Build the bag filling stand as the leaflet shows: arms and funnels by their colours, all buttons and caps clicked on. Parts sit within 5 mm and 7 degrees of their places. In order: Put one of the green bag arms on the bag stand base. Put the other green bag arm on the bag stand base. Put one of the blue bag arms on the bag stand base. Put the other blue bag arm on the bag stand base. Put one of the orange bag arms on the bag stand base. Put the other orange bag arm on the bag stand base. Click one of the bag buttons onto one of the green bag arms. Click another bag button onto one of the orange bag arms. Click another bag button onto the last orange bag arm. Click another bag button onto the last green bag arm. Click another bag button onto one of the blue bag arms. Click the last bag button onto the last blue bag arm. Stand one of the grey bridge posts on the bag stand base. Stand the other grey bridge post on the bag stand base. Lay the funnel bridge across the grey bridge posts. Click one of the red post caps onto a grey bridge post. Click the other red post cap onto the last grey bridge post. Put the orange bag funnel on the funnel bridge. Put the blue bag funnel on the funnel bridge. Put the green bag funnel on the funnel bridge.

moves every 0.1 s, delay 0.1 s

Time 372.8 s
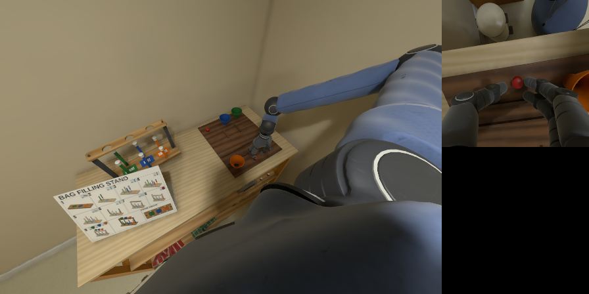C553 R562693389501600500405501468032t500472677i515526678m485527678e648547365 E469553

hold
hold
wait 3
R498505499501500500500
R497511500e498508502
R497515501e497511503
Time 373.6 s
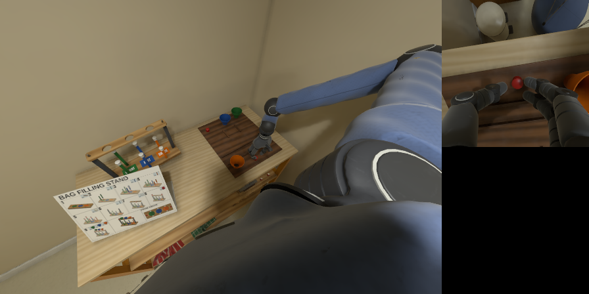C553 R561694389501600501405501468032t500472677i515526678m485527678e647547366 E469553

R498516500500500501500e498511501
R498514499e500509500
R500511498
R500505499
hold
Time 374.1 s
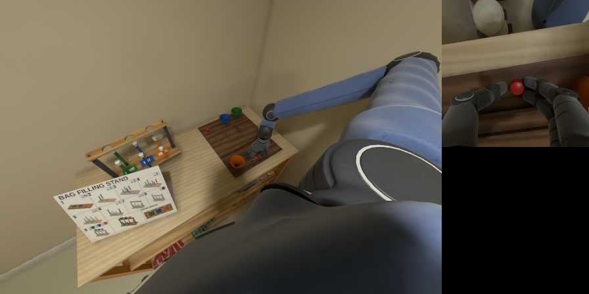C553 R561702389500600501405501468032t500472677i515526678m485527678e645552367 E469553

R499498498
Rt500504500i500496500m500496500
Rt500505500m500495500
Rt500505500i500495500
Rt500505500i500495500m500495500
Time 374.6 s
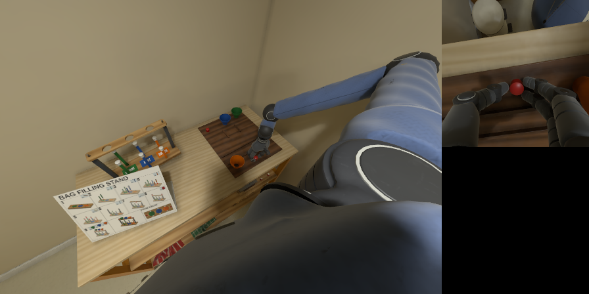C553 R561702389500600501405500468024t500476676i515523678m485523678e645552367 E469553

Rt500505500i500495500m500495500
Rt500500501i500495500m500495500
Rt500504498i500497499m500497499
Rt500514494i500491496m500491496
Rt500523489i500485493m500485493
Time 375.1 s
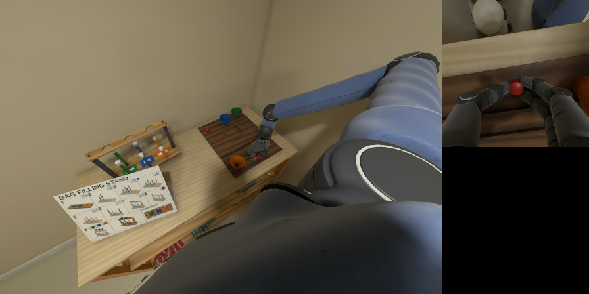C553 R561702389500600501405500468017t500479676i515519678m485519678e645552367 E469553

Rt500523489i500483493m500483493
Ri500483493
hold
Rt500522491
hold
hold
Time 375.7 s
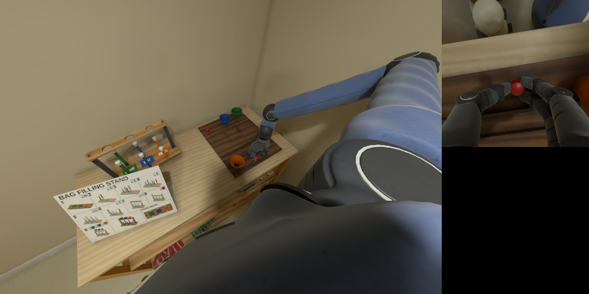C553 R561702389500600501405500468015t500481675i515519677m485519677e645552367 E469553

R499486499
R496471500
R487456503
R478447505
R471441508
